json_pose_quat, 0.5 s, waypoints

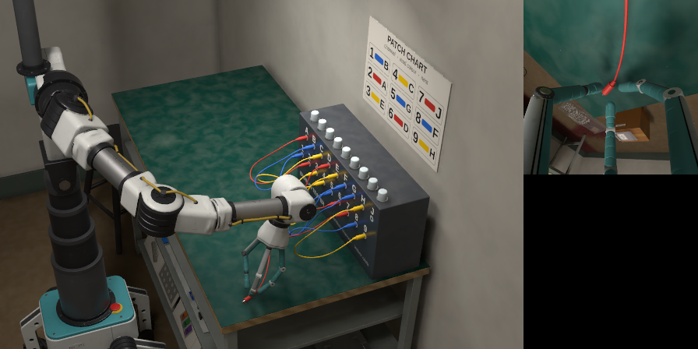R 409 -541 32, -39 -13 -91, 46 -89 -7, 28, tips 0 -20 199, 18 10 199, -18 10 199. Base. Camera -79 -1931 1489, 28 76 -59, 94 -35 0
{"arm": {"position": [0.409, -0.541, 0.032], "rotation": [0.016, 0.948, 0.237, -0.210], "gripper": 0.028, "thumb": [0.000, -0.020, 0.199], "index": [0.018, 0.010, 0.199], "middle": [-0.018, 0.010, 0.199]}, "base": [0.000, 0.000, 0.000]}

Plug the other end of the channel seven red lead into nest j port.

{"arm": {"position": [0.405, -0.543, 0.008], "rotation": [0.010, 0.953, 0.216, -0.213], "thumb": [0.000, -0.021, 0.200], "index": [0.018, 0.011, 0.200]}}
